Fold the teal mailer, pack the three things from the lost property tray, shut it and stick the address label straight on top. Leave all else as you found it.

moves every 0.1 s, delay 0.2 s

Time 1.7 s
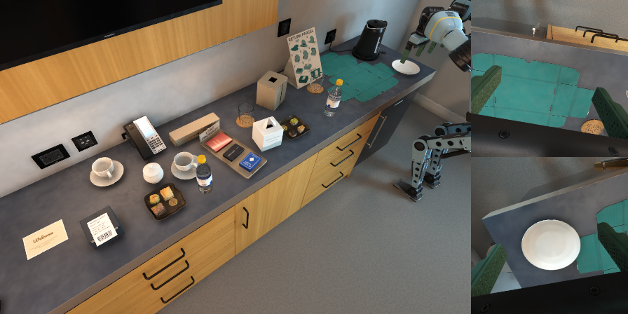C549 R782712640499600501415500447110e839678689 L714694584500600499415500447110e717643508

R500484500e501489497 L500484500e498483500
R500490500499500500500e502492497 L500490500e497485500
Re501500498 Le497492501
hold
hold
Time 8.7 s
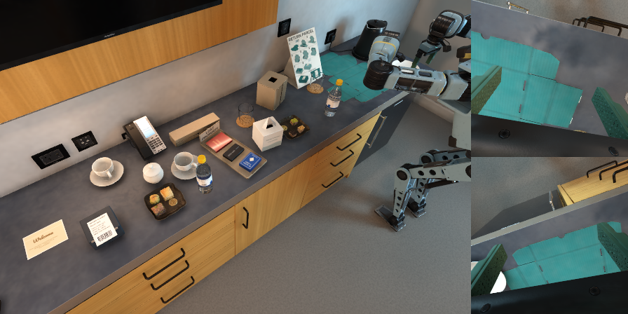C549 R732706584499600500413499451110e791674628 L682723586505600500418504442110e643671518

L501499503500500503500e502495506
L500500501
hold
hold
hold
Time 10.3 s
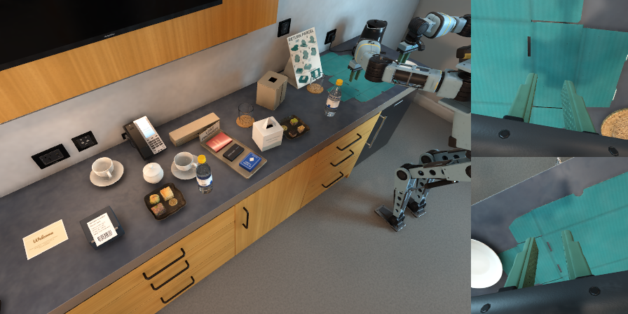C549 R727728626500600499410500456030e804678634 L665752617501600500409501459030e656685543

R495525546500502500500 L500511501
R494524546 L500501501501500500500
R494524545501502501500 L500501500
R494525540
R495526534
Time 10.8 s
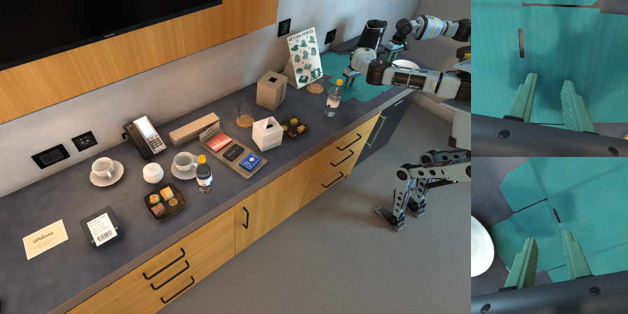C549 R725741651500600499409500459030e798684631 L664763619500600500408500460030e658689544

R496531526
R497540515
R498540506 L500502500
R498527502 L500507500
R498515500 L500511500
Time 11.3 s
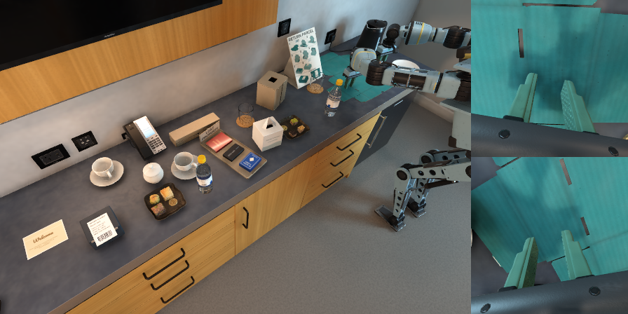C549 R723759665500600500409500459030e785691621 L664763619500600500408500460030e658689544

R499512499 L500512500
R499510500 L500513499
L500514499
hold
hold
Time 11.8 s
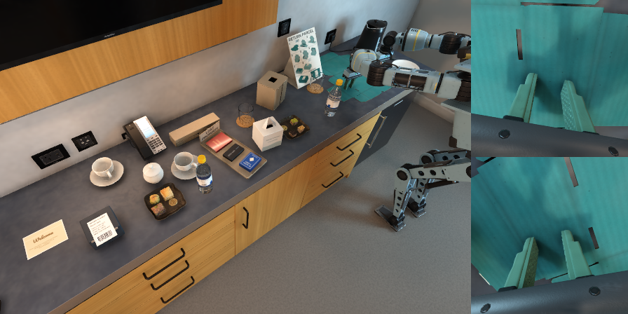C549 R723765665499600501409500459030e780693617 L664764619500600501409500460030e659690545

R500508497 L501512497
R504507491e527506521 L502509495
R507507486499500499500e530504521 L503507492
R509506482 L503505490e494498493
R509506477 L503505487
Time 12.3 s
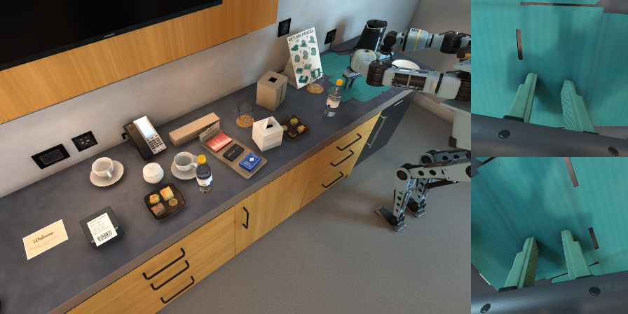C549 R724765664499600501408499460030e789693623 L664764619500600501408500460030e658690544

R510506474 L503505486
R511506473 L502505485
R511506471 L502505485
R510507471 L501505484
R509506471e514502504 L501505484
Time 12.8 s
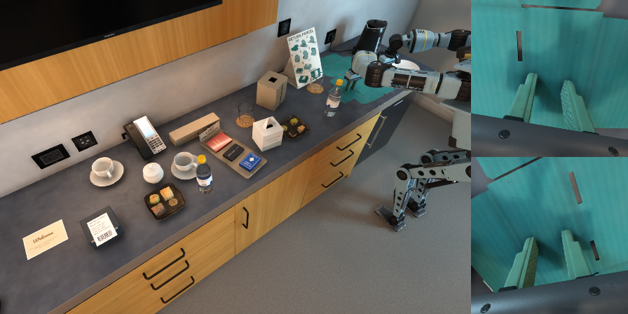C549 R728765653499600501409499460030e802695630 L666764613499600501408500460030e654689538

R509506470e512502504 L501505484
R508507471e510503503 L501505485
R508507470 L501505484
R507507470 L500505484
R507507470 L500505484
